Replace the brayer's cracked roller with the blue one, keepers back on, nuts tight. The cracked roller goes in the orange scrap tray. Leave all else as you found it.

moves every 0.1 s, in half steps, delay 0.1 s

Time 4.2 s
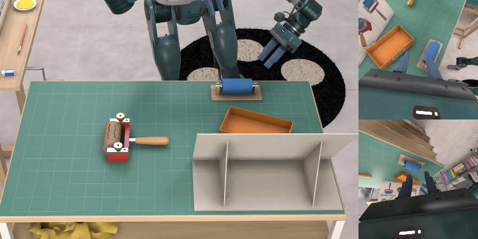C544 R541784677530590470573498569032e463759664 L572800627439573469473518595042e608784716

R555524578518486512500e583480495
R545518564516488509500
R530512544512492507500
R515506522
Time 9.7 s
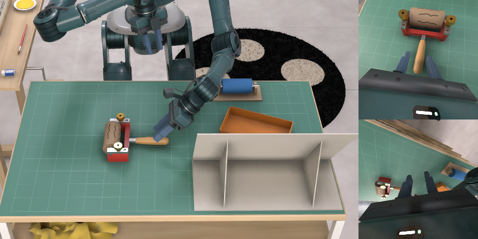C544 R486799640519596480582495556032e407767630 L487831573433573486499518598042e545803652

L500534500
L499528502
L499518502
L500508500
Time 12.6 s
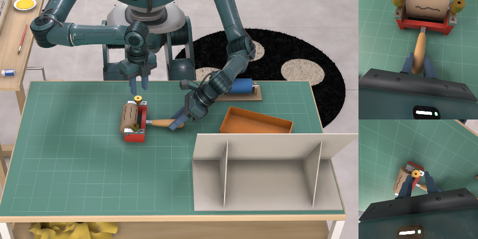C544 R473817610500600500580500560032e403774631 L499837593432573489504518598025e560817667

hold
hold
R502498501
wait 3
R497494494499502502500
R492490489501504503500
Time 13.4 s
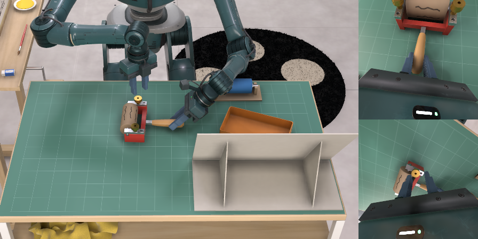C544 R474816610500600500580500560032e403773631 L499837593432573489504518598025e560817667

R494492490
hold
hold
hold
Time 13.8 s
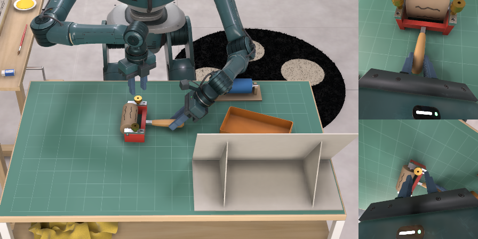C544 R473815609499600500581500559032e404773631 L499837593432573489504518598025e560817667

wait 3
R500516500498500499500
R500530500
R500532500
R500526500
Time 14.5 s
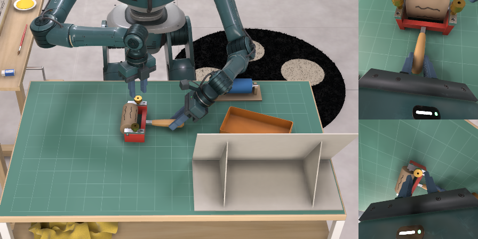C544 R473820609500600500581500559032e403775631 L499837593432573489504518598025e560817667

R500524500
R500522500
hold
R500504500
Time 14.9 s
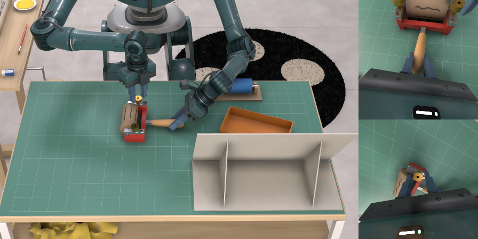C544 R473824609500600500581500559032e403777632 L499837593432573489504518598025e560817667

hold
hold
R500500500501502498468
hold
R500500500500500500500
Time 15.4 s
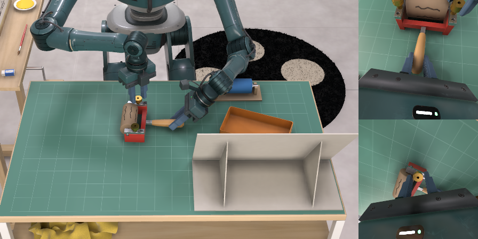C544 R472824608500600500582500558024e402777632 L499837593432573489504518598025e560817667

hold
hold
hold
R502500501500476500500
R502500501500434500500
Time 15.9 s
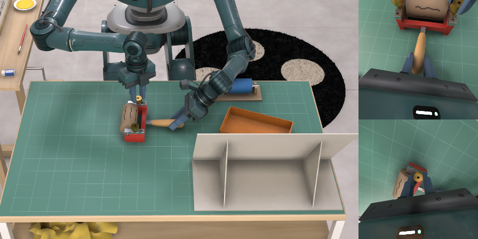C544 R472824608500600500580500559023e402777632 L499837593432573489504518598025e560817667

R502498501500402500500
R502498501500392500500
R500498500500392500500
R500498500500392500500
